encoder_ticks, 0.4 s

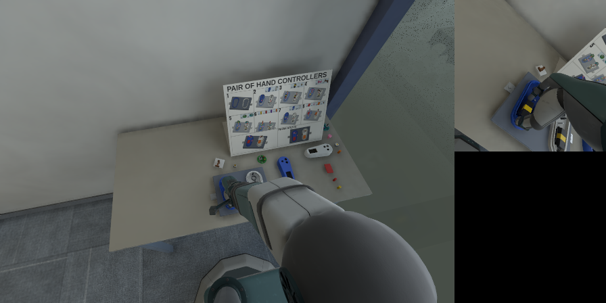R joints -94 32 126 -4 6, 8 450 41, -5 -19 -98, 1 98 -19, 29, tips 15 16 125, 15 76 125, 7 44 68. Torso joints 579. Base. Head 77 60. Camera -45 238 764, 11 48 -87, 98 -22 0
976,2410,3484,2000,2116,29,15,16,125,15,76,125,7,44,68,579,0,0,2048,2927,2733

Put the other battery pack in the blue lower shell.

981,2346,3551,1996,2117,27,15,18,124,15,75,125,7,43,73,579,0,0,2048,2927,2733
